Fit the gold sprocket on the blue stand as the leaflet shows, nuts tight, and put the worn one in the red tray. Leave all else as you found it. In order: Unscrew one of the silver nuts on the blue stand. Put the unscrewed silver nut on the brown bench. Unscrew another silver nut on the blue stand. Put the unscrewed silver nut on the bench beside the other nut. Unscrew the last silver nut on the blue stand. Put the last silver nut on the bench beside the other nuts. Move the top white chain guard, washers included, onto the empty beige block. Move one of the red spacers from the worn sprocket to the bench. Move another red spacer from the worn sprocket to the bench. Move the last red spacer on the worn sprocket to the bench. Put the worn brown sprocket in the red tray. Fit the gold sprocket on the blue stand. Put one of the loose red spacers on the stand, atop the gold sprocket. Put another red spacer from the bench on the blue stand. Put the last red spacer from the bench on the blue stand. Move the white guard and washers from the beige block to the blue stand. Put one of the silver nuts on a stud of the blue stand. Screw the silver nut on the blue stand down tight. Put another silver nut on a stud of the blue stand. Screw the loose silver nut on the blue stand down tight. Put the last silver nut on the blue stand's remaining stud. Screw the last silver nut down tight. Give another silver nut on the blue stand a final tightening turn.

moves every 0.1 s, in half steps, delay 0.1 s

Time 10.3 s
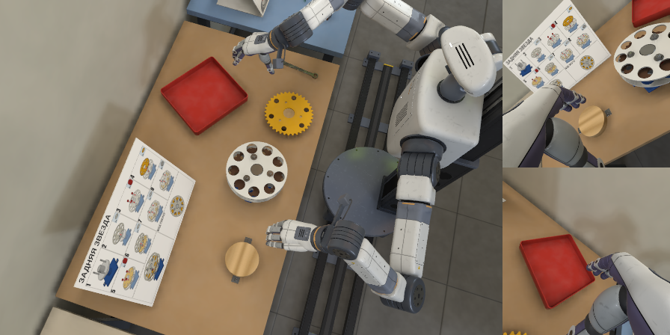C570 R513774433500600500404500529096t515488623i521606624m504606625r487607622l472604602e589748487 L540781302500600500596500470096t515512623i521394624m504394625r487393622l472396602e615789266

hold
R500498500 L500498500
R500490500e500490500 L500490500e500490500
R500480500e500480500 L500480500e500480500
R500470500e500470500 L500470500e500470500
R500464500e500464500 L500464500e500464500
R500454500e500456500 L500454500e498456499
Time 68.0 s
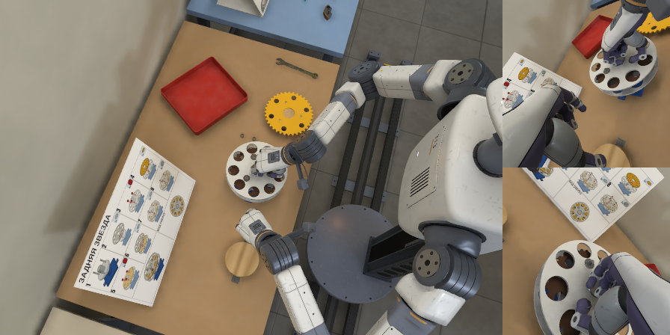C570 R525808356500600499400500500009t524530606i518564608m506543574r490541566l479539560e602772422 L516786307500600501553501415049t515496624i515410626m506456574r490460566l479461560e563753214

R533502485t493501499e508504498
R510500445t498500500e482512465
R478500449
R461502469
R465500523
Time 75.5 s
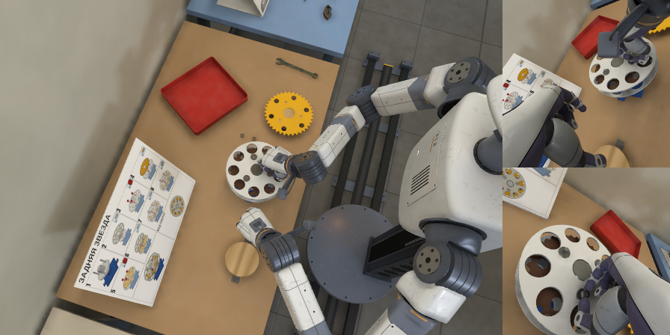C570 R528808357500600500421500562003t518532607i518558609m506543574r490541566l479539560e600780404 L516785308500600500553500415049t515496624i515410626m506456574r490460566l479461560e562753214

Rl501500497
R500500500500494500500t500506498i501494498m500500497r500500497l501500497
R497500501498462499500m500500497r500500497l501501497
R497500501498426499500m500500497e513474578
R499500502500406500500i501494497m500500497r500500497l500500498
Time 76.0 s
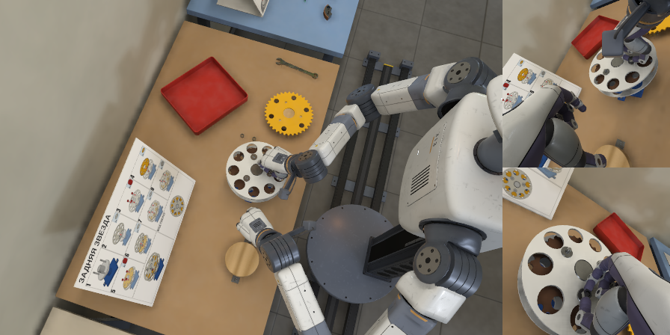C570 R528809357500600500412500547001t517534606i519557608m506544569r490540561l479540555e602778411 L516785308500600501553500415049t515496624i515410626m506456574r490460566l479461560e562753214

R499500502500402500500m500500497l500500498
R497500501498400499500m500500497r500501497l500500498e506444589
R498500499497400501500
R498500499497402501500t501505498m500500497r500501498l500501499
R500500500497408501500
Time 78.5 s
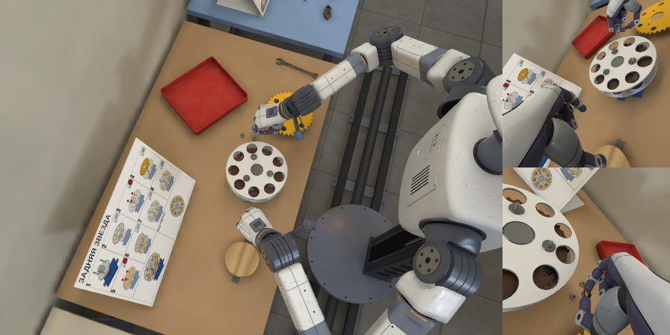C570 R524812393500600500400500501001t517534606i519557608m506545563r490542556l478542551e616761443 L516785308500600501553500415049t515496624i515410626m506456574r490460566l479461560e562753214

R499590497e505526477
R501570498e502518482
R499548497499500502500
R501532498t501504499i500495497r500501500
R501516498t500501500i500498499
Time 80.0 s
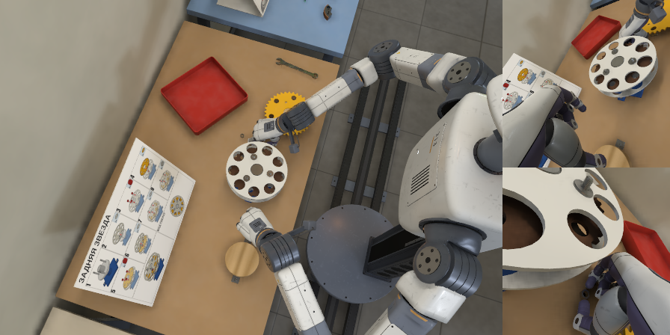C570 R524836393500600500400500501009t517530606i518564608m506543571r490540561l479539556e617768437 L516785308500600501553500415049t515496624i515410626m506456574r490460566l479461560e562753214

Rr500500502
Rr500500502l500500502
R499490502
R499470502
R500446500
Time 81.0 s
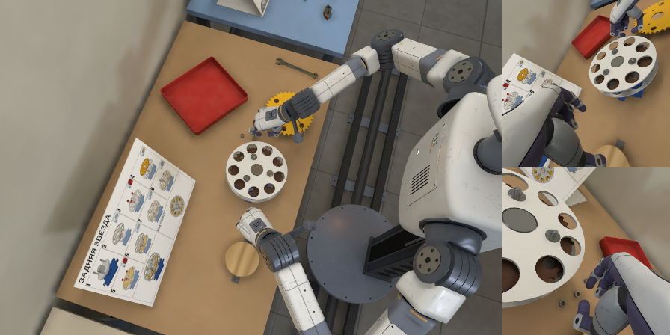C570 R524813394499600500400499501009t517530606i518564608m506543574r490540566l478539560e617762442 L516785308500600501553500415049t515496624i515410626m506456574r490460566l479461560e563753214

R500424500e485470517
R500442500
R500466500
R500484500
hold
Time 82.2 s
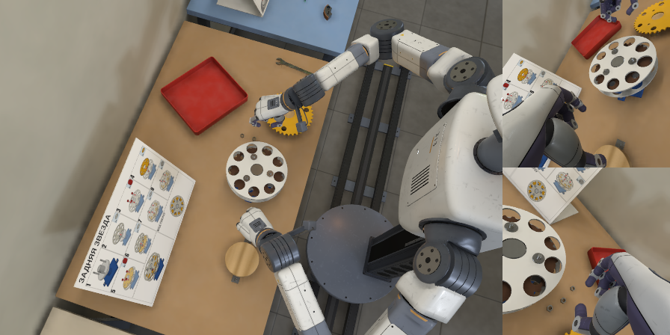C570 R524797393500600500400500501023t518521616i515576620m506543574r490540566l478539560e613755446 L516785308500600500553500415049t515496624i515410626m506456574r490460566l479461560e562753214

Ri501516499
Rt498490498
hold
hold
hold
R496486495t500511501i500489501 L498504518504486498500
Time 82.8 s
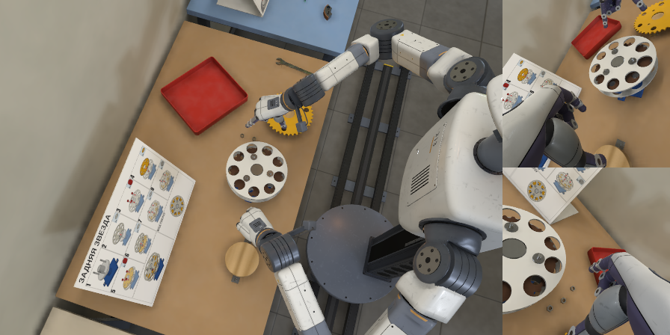C570 R524797393500600500400500501071t515488623i515605624m506543574r490540566l478539560e613755446 L516785308500600501553500415049t515496624i515410626m506456574r490460566l479461560e562753214

R492472486496496500500t500515501 L497508538509472494500
R481474467482488498500i500492501 L499512556512462491500
R471488452470482495500t500505500i500495500 L496514559515458491500
R463498442463478496500t500504501i500492501 L496516563517456492500
R462502439463476496500t500501500i500497500 L496516563515454491500
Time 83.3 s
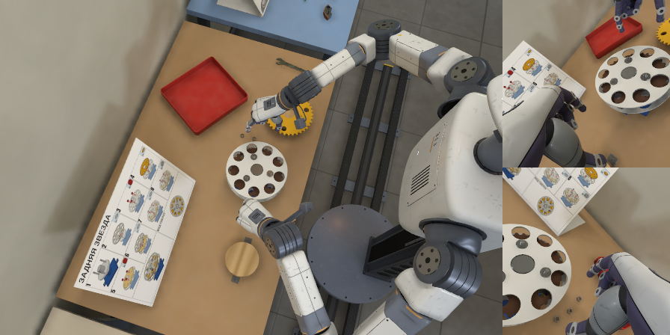C570 R521793387502599489400501494051t515503624i515593625m506543574r490540566l478539560e610755445 L516787318505599509572503430049t515496624i515410626m506456574r490460566l479461560e562762223

R469518448469480497500 L499514563515454491500
R476532459477486500500 L498514564515454491500
R488540478488494500500 L498516564515454491500
R495536492 L500518564515454491500
R500522500 L501528555514462492500
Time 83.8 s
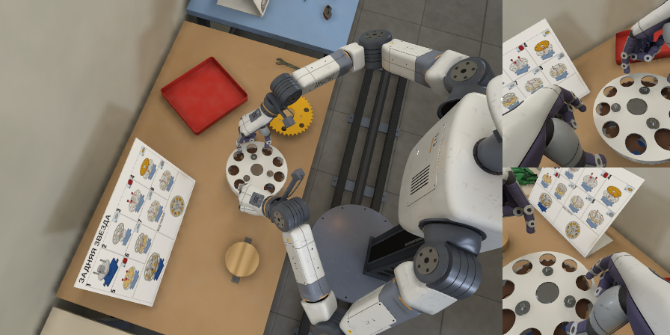C570 R514798374507594467402500479048t515504624i515590625m506543574r490540566l478539560e605759439 L515791335507596526594503465049t515496624i515410626m506456574r490460566l479461560e564777242

L501538543510472495500
L499544525507484497500
R501500498 L499540509
L498524499
hold
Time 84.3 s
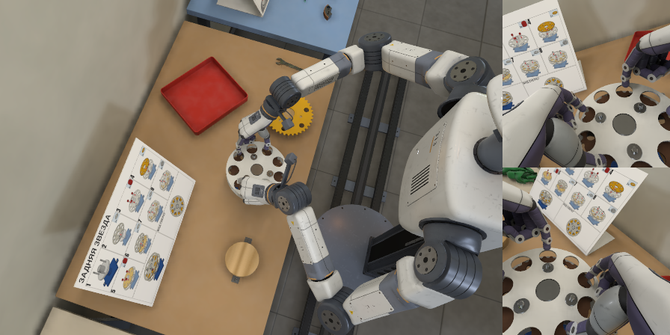C570 R514801374507594466402500479048t515504624i515590625m506543574r490540566l478539560e605760438 L515800345505594535599500487049t515496624i515410626m506456574r490460566l479461560e571784253

hold
hold
R500516500 L502514504497500501500
R500528500 L501528506
R501532498 L502532504498500499500
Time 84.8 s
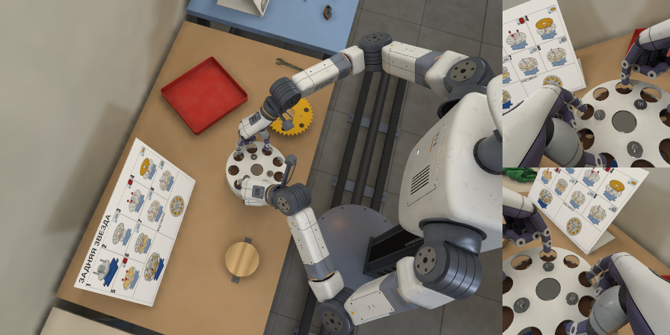C570 R514803374507594467402500479048t515504624i515590625m506543574r490540566l478539560e605760438 L515803345504594534599500486049t515496624i515410626m506456574r490460566l479461560e571784253

R500526500 L502524501
L500514500
hold
R500500500
Rt500506500i500495500 Lt500495500i500504500
L500500500
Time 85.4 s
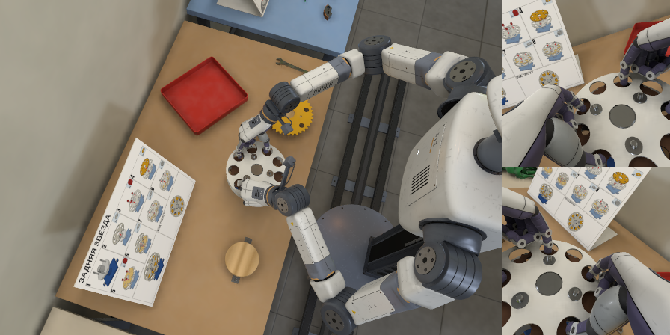C570 R514808374507594467402500479048t515504624i515590625m506543574r490540566l478539560e606762437 L515807345505594533599500486049t515496624i515410626m506456574r490460566l479461560e573785253

Ri500495500 Li500504500
Rt500505500i500495500 Lt500496500i500504500
Ri500495500 Lt500496500i500504500
Rt500504500i500495500 Li500504500
Rt500504500i500495500 Lt500497500i500504500
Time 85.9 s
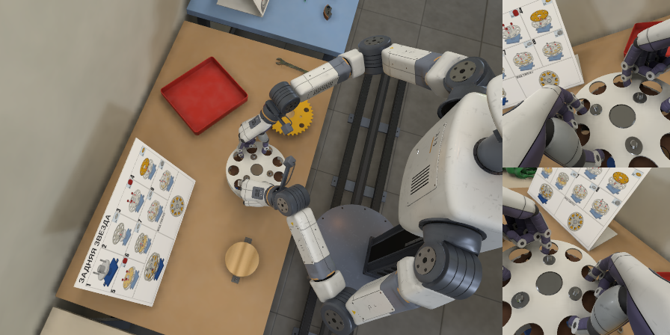C570 R514808374507594467402500479036t515511624i515582625m506543574r490540566l478539560e606762437 L515807345505594533599500486038t515489624i515417626m506456574r490460566l479461560e573785253

Rt500502500i500497500 Lt500497500i500504500
Rt500506500i500494500m500500498r500501498l501500498 Lt500497500i500505500
Rt501511499i501490499m500500497r500500497 Lt500498500i500503500
Ri501489499m500500497r500500497l501500497 Lt501494499i501506499m500500498r500500498l500500498
Rt501512499i501487499m500500497r500500497 Lt501489499i501510499m500500497r500500497l501500497
R499498502t500512499m500500497r500500497l501500498 L500498500t500489499i501511499m500500497
R499486502m500500497r500500497l501500498 L500486500t500488499i501513499m500500497r500500497l501499497
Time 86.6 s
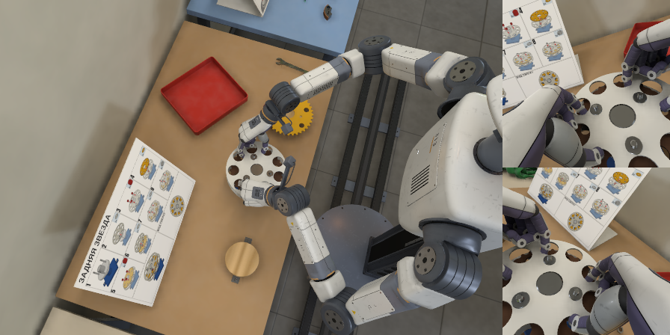C570 R514808374507594467402500479032t516514624i516579626m506543571r490540563l479539557e606762437 L515808345505594533599500486033t516487624i516421625m506456572r490460564l479461558e573785253

R499474502m500500497r500500497l500500498 L500474500m500500497r500500497
R500468500 L500468500m500500497r500500497l500500498e484492499
R502470501m500500497r500501497l500500498 L500470500t499488499m500500497r500500497l500500498
R502480501 L499480497
Ri500488498m500500497l500501498 Li500512498m500500497r500499497l500499498
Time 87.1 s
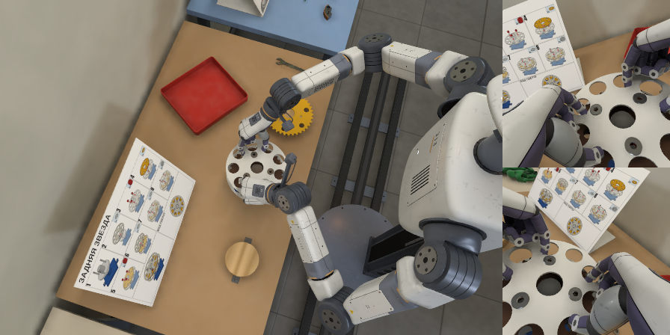C570 R514802374507594467402500479032t515514624i516579626m507543566r490540559l479539554e605760438 L515802346505594533599500487033t516486624i516422626m506456567r491460560l479460554e570784254

hold
Rm500501498r500501499l500501499 Lm500500497l500499498
R499500502500498500500 Lm500499498r499499499
hold
Rm500501500r499501499l500501499
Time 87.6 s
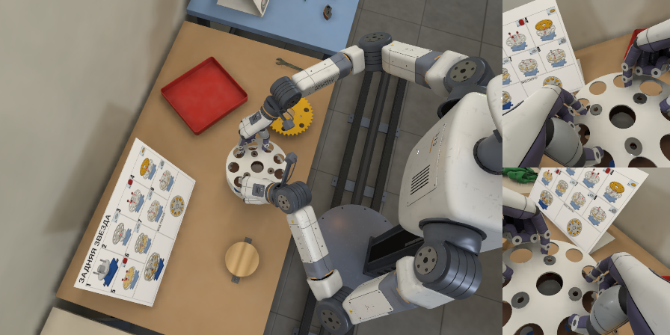C570 R514801374507594466402500478033t516513624i515579626m507544563r490541557l478541552e605760438 L515801346505594534599500486033t515486625i515422626m506456563r490459557l479459551e570784254

Lr500499499l500499499
R499496494 L498496492
R497486479 L498488477
R492484455e473500483 L492486453
R488490429 L488490424
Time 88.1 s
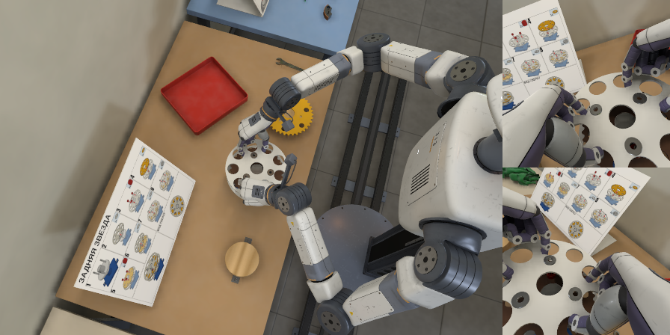C570 R513799371507594466402500478033t516513624i515579625m506545563r490542556l478542551e604760438 L515799343505594533599500486033t515486625i515422626m506455563r490458556l478458550e570783253

R484498408 L484498405
R482500397 L483500395
R481500394 L483500391
R481498394t498512499r500501500 L481500390
R483500395 L482500392e524444404
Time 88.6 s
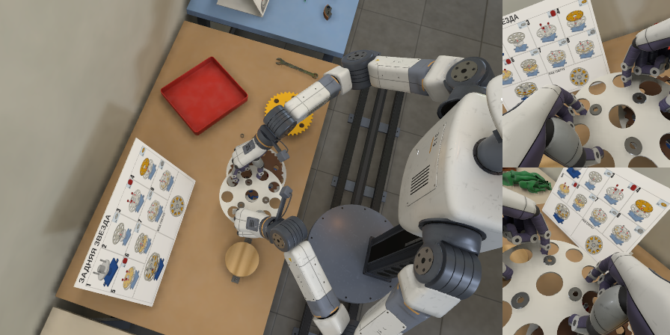C570 R509799347508594466402500478033t516513624i515579625m506545563r490542556l478542551e593764425 L510799319505594533599500486033t515486625i515422625m506455563r490458556l478458550e574777232

R483500398 L482500392e525436407
R483500398 L482500392
R483500395e458498420 L480500391
R482510400e463496419 L483510395
R484528405 L483528402
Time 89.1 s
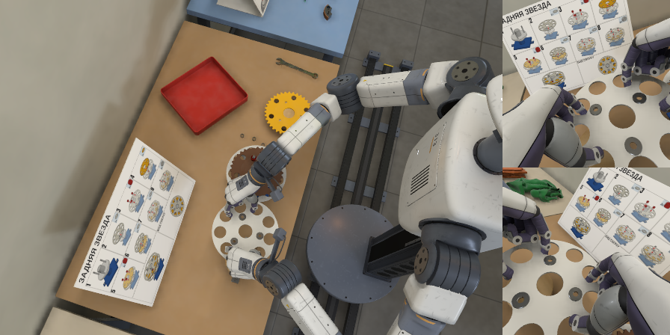C570 R504799317508594467402500478033t515513625i515579625m506545563r490543556l478542551e580765401 L505799289505594533599500486033t515486625i515422625m506455563r490458556l478458550e582758207

R487556426 L487556422
R493584454e491500461 L493582451
R497594482e487488490 L497594479
R498586499e486484500 L499588494
R500570504e489488498 L500570500
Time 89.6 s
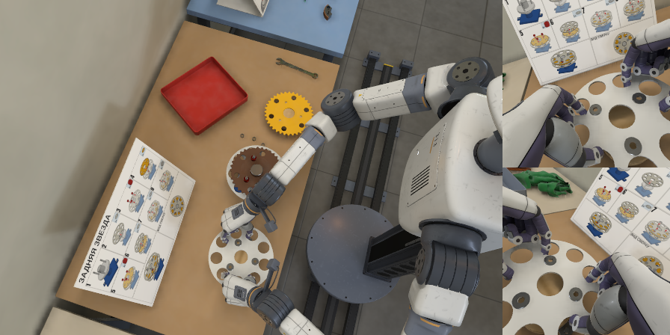C570 R502816306508594467402500478033t514513625i515579625m506545563r490543556l478542551e577765391 L503816278505594534599500486033t515486625i515422625m506455563r490458556l478458550e587756204

R501548503e492492497 L501548498
R501532503e495496497 L501530498
R501524503e496496500 L501522498
R500516504t500506499i501494499e496496500 L500514500t500494499i501506499
Rt501500500i500500501 Lt500501500i500501500
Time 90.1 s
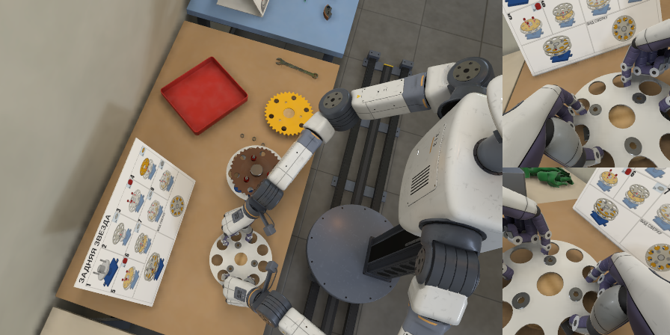C570 R502826306507594467402500478033t514513625i515579625m506545563r490543556l478542551e575763390 L503826278505594534599500486033t515486625i515422625m506455563r490458556l478458550e588761208

Rt500498500i500502500 Lt500502500i500498500
Rt500496500i500504500 Lt500504500i500496500
Rt499490500i500510499m500499503r500499502l500499501 Lt500509500i500489500m500501503r500501502l500501501
Ri500510500m500499507r500500504l501497503 Lt500510500i500489500m500500506r500503503l501502505
Rt500495500i500506500m500498507r500499504l501498505 L500500500t500506500i500493500m500500506r500501506l500502504
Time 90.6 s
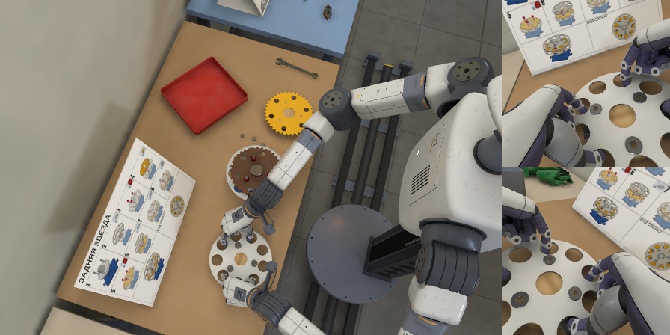C570 R502827307507594467402500478047t514504625i515589625m506544566r490542558l478540552e575763390 L503827278505594533599500486047t515496625i515411626m506456566r490459558l478459552e588762208

Ri500501500m500500506r500498506 Lt500501500i500499500m500500506r500501504l500500504
Rm500500505r500498505l500500502 Lm500501505r500500503l500501504
Rr500499504l500500502 Lm500501504r500500502l501501504
Lr500500502
Rr500500502l501500502 Lr500500502
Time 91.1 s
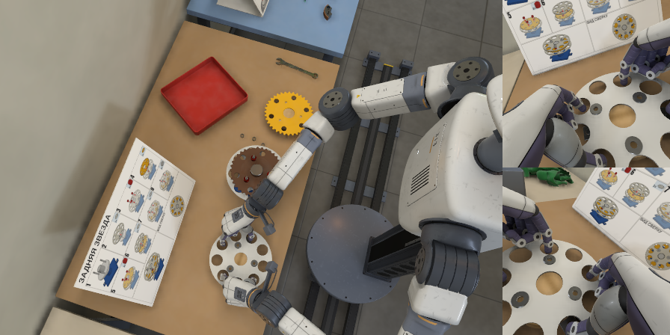C570 R502827307507594467402500478049t515503625i515590625m506543574r490540565l478539557e575763390 L503827278505594533599500486049t515497625i515410626m506457574r490460563l479461559e588762208

Lr500500502l500500501
R500498500l500500502 L500498500r500500502
R500484500l500500502 L500488500
R500466500 L500476500
R500448500 L500472500
R500432500 L502474501
R500414500e481468523 L500484500
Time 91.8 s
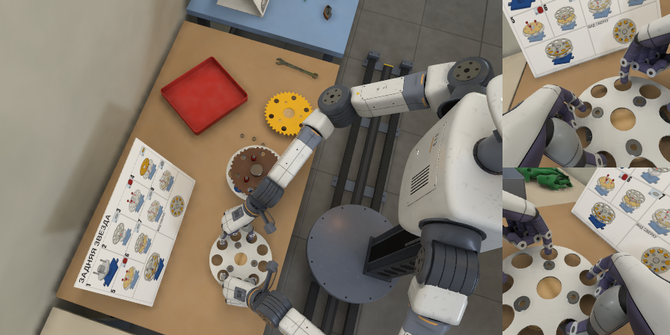C570 R502821307507594467402500478049t515503625i515590625m506544574r490540566l478539560e574761392 L503823278505594533599500486049t515497625i515410626m506457574r490460566l478461560e588760207

R501406506501502498500t500505500i500494500e478460528
R503408525504504498500t500511500i500488500
R507420549508510498500t500511500i500488500
R512450576516516501500t500510500i500488500
R515478594521524501500t500509500i500488500
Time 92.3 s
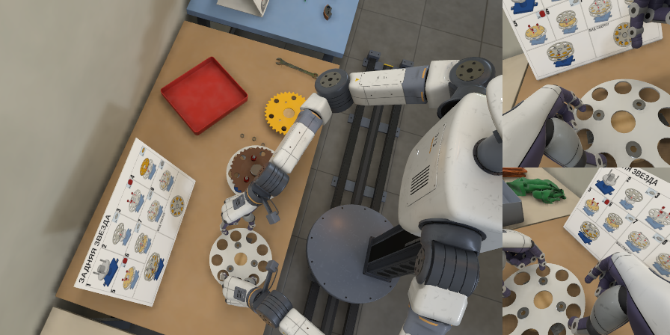C570 R503799311507595469402501482034t515512625i515580625m506544574r490540566l478539560e570753401 L503821278505594533599500486049t515497625i515410626m506457574r490460566l478461560e588759206

R516496599523526500500t500509500i500495500e512486552
R515500601524528499500t500505500i500498500e513484548
R515500601526528500500t501503499i501494499m500500499r500500499l500500499e513486543
R514504598526528500500t500503500i500497500m500500501r500500499l501500500e515490540
R512518590522524499500t500504499i500497499m499500500l500500499e517496534
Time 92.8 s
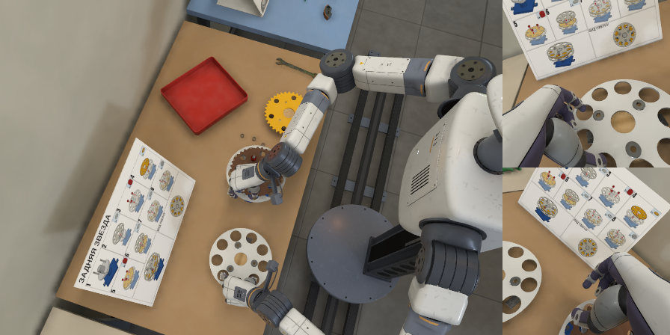C570 R507796337501599487400501505019t515523624i515570625m507543574r490540566l478539560e574749414 L503821278505594533599500486049t515497625i515410626m506457574r490460566l478461560e588759206

R509534576517518499500t500502500i499501500m500500501r500500501l501500500e518504528
R508548545510510499500e516514512
R502550515l500500501e511518497
R499546502e507518493
R501536498
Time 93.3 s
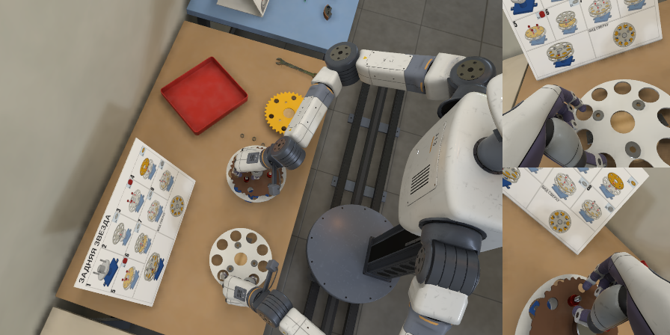C570 R509804353500600499402500518015t515525624i515568625m507543574r490540566l479539560e578751420 L503821278505594533599500486049t515497625i515410626m506457574r490460566l478461560e588759206

R500520500
hold
hold
Rt500505500i500496500
hold
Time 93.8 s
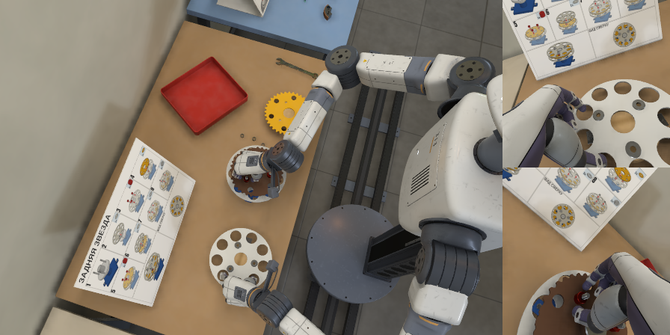C570 R509809353500600499402500518015t515525624i515568625m507543574r490540567l478539560e578753419 L503821278505594533599500486049t515497625i515410626m506457574r490460566l478461560e588759206

Ri500496500
Rt500504500i500496500
Ri501496500
Rt500504500i501495500
Rt500499500i501495500
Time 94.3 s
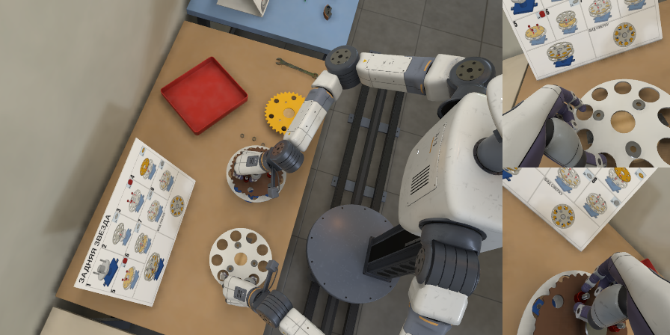C570 R509809353500600499402500518007t515531624i515563625m507543574r490540567l478539560e578753419 L503821278505594533599500486049t515497625i515410626m506457574r490460566l478461560e588759206

Rt500501500i500499500
Rt500506498i500495498m500500499r500500498l501500499
Rt500508498m500500497r500500497l501500497
R500500500i501495498
R500490500i501495499m500500497r500500497l500500497
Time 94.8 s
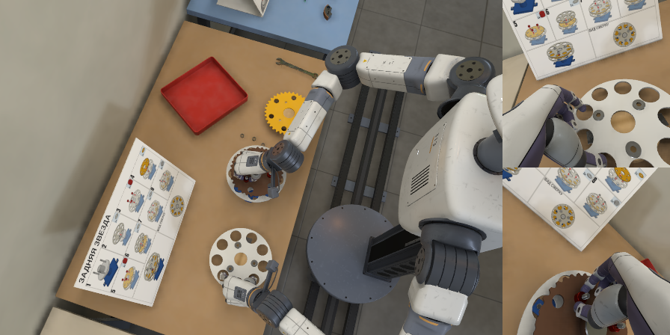C570 R509809353500600499402500518005t515532624i516561625m507544573r490540564l479539558e578753419 L503821278505594533599500486049t515497625i515410626m506457574r490460566l478461560e588759206

R500478500m500500497r500500497
R500470500m500500497r500500497l500500498
R500470500
R500472500m500500497r500501498l500501498
R500474500
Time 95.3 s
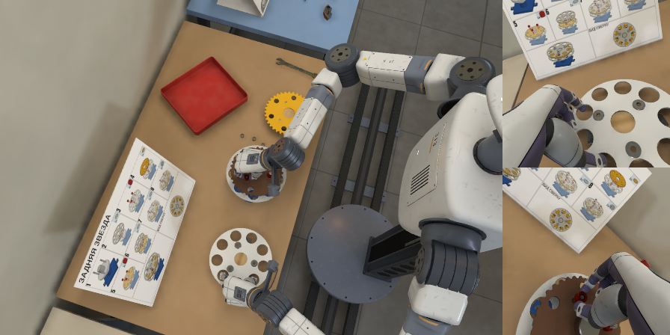C570 R509804353500600499402500518004t515533624i516561625m507544569r490540561l479539555e578751420 L503821278505594533599500486049t515497625i515410626m506457574r490460566l478461560e588759206

R499484502
hold
hold
hold
R495484509
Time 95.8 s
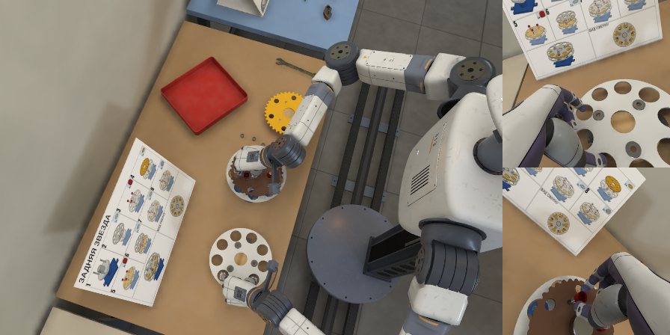C570 R509800353500600499402500518005t515533624i516561625m507544567r490541559l478540554e577750420 L503821278505594533599500486049t515497625i515410626m506457574r490460566l478461560e588759206

R487470520500498500500
R473474547502494501500e503470530
R460490572501490498500
R450498589501488498500
R447500594500488500500
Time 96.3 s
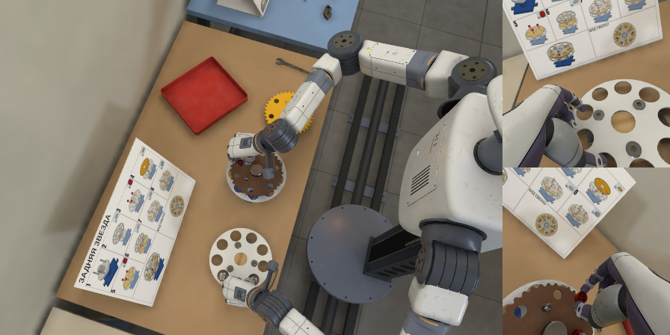C570 R503796364501600500401501514005t515533624i516561625m507544567r490541559l478540554e578745426 L503821278505594533599500486049t515497625i515410626m506457574r490460566l478461560e588759206

R447500594499488502500
R449504593499488502500
R452522585500488500500e509484520
R458546575500490500500
R472574549
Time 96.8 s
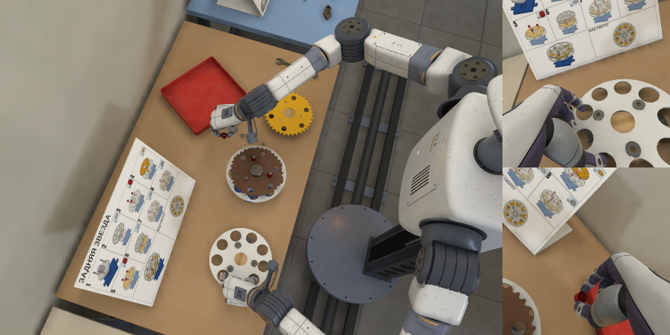C570 R490799387501600500400501503004t515533624i516561625m507544567r490541559l478540554e582740434 L503821278505594533599500486049t515497625i515410626m506457574r490460566l478461560e588759206

R488596523 L500500500
R498606503
R500600500
R501584498
R501564498e498522477
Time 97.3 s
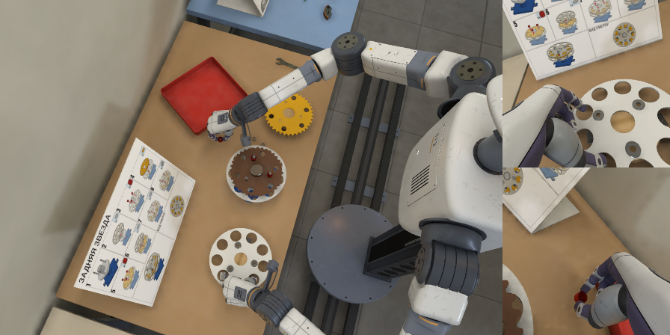C570 R487822392501600500400501501004t515533624i516561626m507544567r490541559l478540554e582749428 L503821278505594533599500486049t515497625i515410626m506457574r490460566l478461560e588759206

R501542498t501505499r500501499
R500530500502500501500t501504499i500495499
R500516500t500501500i500498500r499500500
Rt500499500i500501500r500499501
Rt499497500i500504500
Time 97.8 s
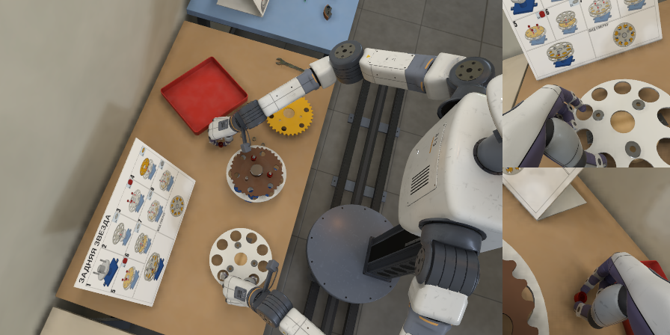C570 R487831392500600501400500501005t515532624i515561626m507544566r490541559l478540554e582753424 L503821278505594533599500486049t515497625i515410626m506457574r490460566l478461560e588759206

Rt500495500i500506500
Rt500494500i500508500m500500502r500500502l500500502
Rt500496500i499508500m500501504r500499503l500500503
Ri499507500r500498503l500500503
Rm499501503r500499503
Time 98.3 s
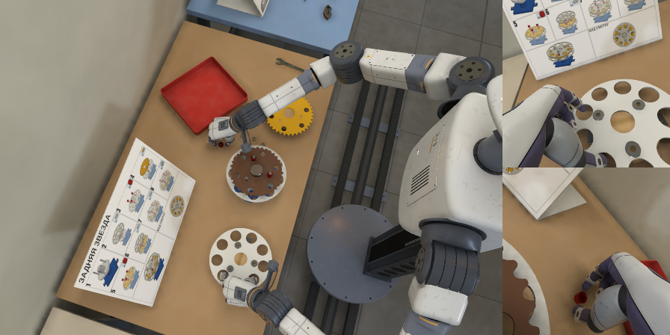C570 R487831392500600501400500501016t515525624i515569625m507544569r490540562l478540556e582753424 L503821278505594533599500486049t515497625i515410626m506457574r490460566l478461560e588759206

Rm499500502l500500502
Ri500501500m500500502
Rt500504499i500498499m500499503r500501502l501499502
Rt500506499i500494499m500499499r500501499l501500499
R500500500m500500497r500500497l501500498
R500488500m500500497r500500497
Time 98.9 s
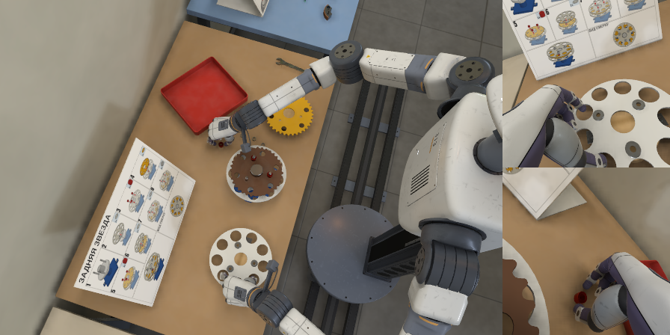C570 R487831392500600501400500501010t515530624i515567624m506544571r490540563l479540557e582753424 L503821278505594533599500486049t515497625i515410626m506457574r490460566l478461560e588759206

R500466500t500495501i500501501m500500502r500500502l500500502
R500438500m500500502r500500502l500500502
R500414500m500500502r500500502
R501398498m500500502r500500502l500499501
R501390498e498448534
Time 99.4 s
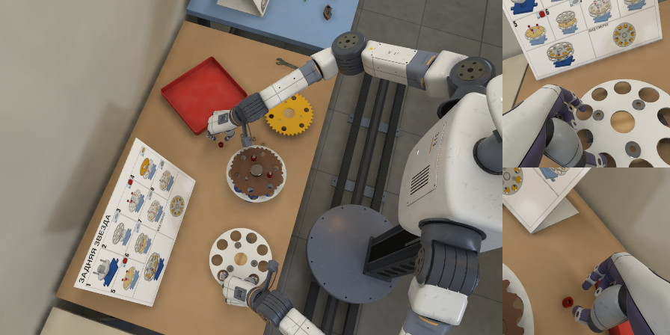C570 R487817392500600501400500501015t515526624i515568625m506543572r490540565l479540559e583749428 L503821278505594533599500486049t515497625i515410626m506457574r490460566l478461560e588759206

R516398486500494500500m500500502e502450534
R537414467500486500500
R561444446498476499500
R576472434499466497500
R585494428501462498500
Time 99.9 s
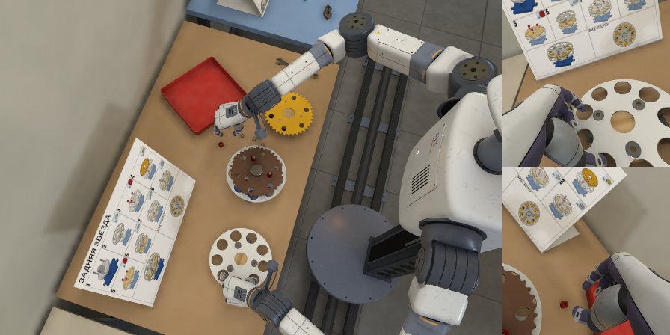C570 R496796384499600500401499489015t515525625i515568625m506543574r490540566l479539560e585739437 L503821278505594533599500486049t515497625i515410626m506457574r490460566l478461560e588759206

R584502425500460500500e520502517
R585502423498458499500e515498514
R587502424499458497500e509500508
R583508427499462497500e507506504
R577518432498466499500e504512498
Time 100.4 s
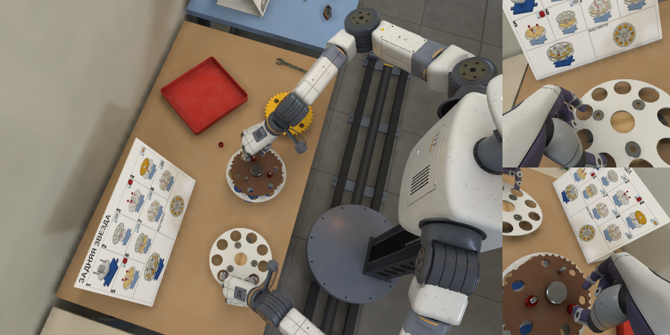C570 R518796365500600501411500455015t515525625i515568625m506543574r490540566l479539560e590740441 L503821278505594533599500486049t515497625i515410626m506457574r490460566l478461560e588759206

R558532449498474499500
R530550474
R507554493500496500500
R500548500
R500532500
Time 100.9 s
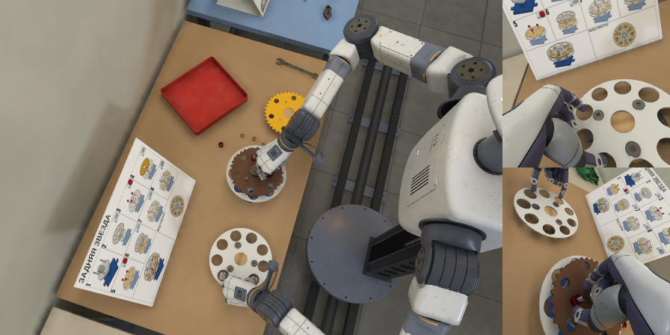C570 R527806356500600501418500442015t515525625i515568625m506543574r490540566l479539560e591745440 L503821278505594533599500486049t515497625i515410626m506457574r490460566l478461560e588759206

R500514500
hold
Rt500506500i500495500
hold
Rt500506500i500495500
